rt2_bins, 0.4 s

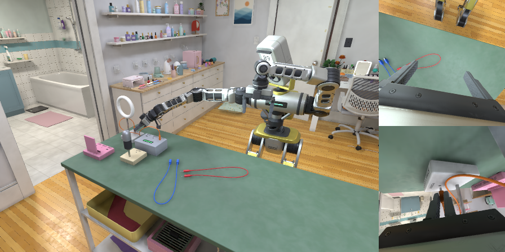R 446 -783 864, 35 -70 -62, 89 46 -1, 11. L 402 -32 1097, 0 0 -100, 0 100 0, 110. Base. Camera 1401 204 1485, -78 -47 -42, -51 86 -2

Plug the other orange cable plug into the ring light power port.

0 127 128 127 128 128 128 255 128 128 128 128 128 128 0 128 128 128
